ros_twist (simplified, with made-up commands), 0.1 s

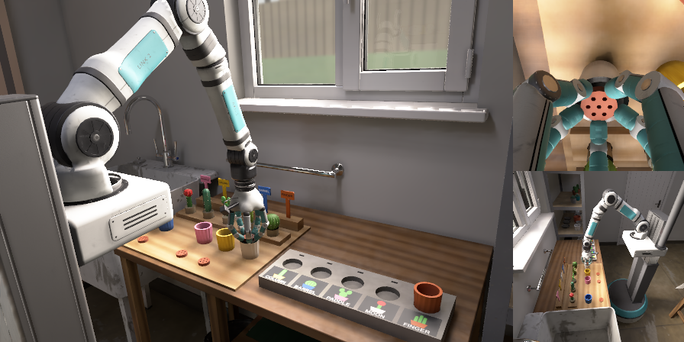R 523 0 851, 0 0 -100, 81 58 0, 31, tips 0 -23 147, 23 -8 146, 14 19 146, -14 19 146, -22 -7 146. Base. Camera -286 -651 1383, 76 57 -31, 58 -81 -7

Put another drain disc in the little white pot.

twist: {linear: {x: 0.010, y: 0.007, z: -0.008}, angular: {x: 0.00, y: 0.00, z: 0.00}}
gripper: {position: 0.017}
thumb: {thumb_x: 0.000, thumb_y: 0.000, thumb_z: 0.000}
index: {index_x: 0.000, index_y: 0.000, index_z: 0.000}
middle: {middle_x: 0.000, middle_y: 0.000, middle_z: 0.000}
ring: {ring_x: 0.000, ring_y: 0.000, ring_z: 0.000}
little: {little_x: 0.000, little_y: 0.000, little_z: 0.000}
cmd_vel: {linear: {x: 0.000, y: 0.000}, angular: {z: 0.00}}
